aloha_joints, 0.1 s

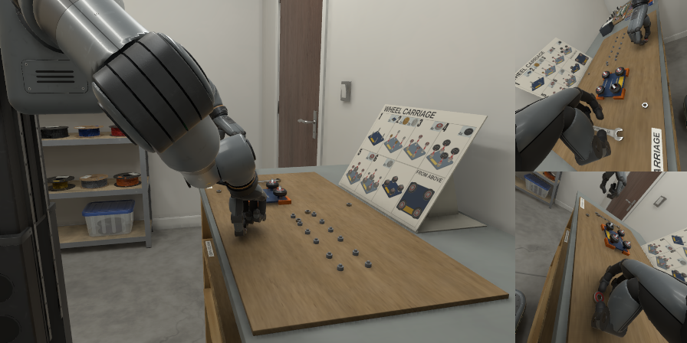R joints 36 60 -87 125 18 -35 36, 369 -40 910, 0 0 -100, 47 88 0, 7, tips 18 29 107, 25 61 108, 6 44 73, -13 41 65. L joints -44 94 13 124 104 -29 -39, 390 376 998, 0 0 -100, -70 72 0, 8, tips 18 -29 108, 25 -64 109, 6 -44 75, -13 -40 67. Torso joints 810. Base. Camera 243 -835 1243, 19 95 -23, 98 -19 0
[-0.766, 1.634, 0.224, 2.169, 1.822, -0.504, -0.680, 0.08, 0.018, -0.029, 0.108, 0.025, -0.064, 0.109, 0.006, -0.044, 0.075, -0.013, -0.040, 0.067, 0.626, 1.050, -1.515, 2.187, 0.310, -0.614, 0.624, 0.07, 0.018, 0.029, 0.107, 0.025, 0.061, 0.108, 0.006, 0.044, 0.073, -0.013, 0.041, 0.065, 0.810, 0.000, 0.000, 0.000]

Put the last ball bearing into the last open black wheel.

[-0.765, 1.634, 0.223, 2.168, 1.822, -0.504, -0.680, 0.08, 0.018, -0.029, 0.107, 0.025, -0.064, 0.109, 0.006, -0.044, 0.075, -0.014, -0.041, 0.066, 0.625, 1.050, -1.515, 2.186, 0.310, -0.614, 0.624, 0.00, 0.018, 0.032, 0.106, 0.025, 0.057, 0.108, 0.006, 0.044, 0.070, -0.013, 0.041, 0.062, 0.810, 0.000, 0.000, 0.000]
